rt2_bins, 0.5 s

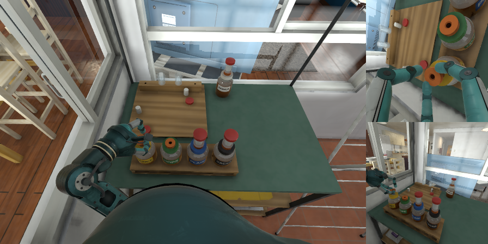R 419 89 200, 55 -35 -76, -63 42 -65, 30, tips 0 -18 149, 22 13 152, -23 13 152. Base. Head -8 55. Camera 102 -11 714, 57 -8 -82, -14 -99 0

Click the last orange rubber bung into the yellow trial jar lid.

0 129 128 113 128 128 128 229 128 128 128 128 128 128 129 128 127 128 128 128 128 128
